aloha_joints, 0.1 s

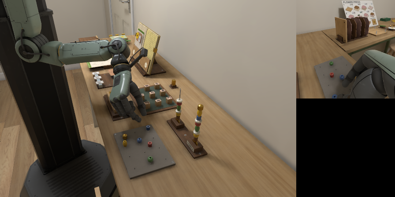R joints -44 -9 106 -48 -82 124, 494 161 64, 54 22 -81, 38 -92 0, 8, tips 20 37 148, 21 75 150, 8 53 90, -13 48 80. Torso joints 728. Camera 979 -216 528, -64 55 -54, 65 76 0
[-0.763, -0.160, 1.853, -0.830, -1.433, 2.165, 0.07, 0.020, 0.037, 0.148, 0.021, 0.075, 0.150, 0.008, 0.053, 0.090, -0.013, 0.048, 0.080, 0.728]

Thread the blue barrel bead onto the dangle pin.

[-0.744, -0.120, 1.773, -0.831, -1.392, 2.183, 0.08, 0.020, 0.036, 0.148, 0.021, 0.076, 0.150, 0.008, 0.053, 0.090, -0.013, 0.048, 0.080, 0.728]
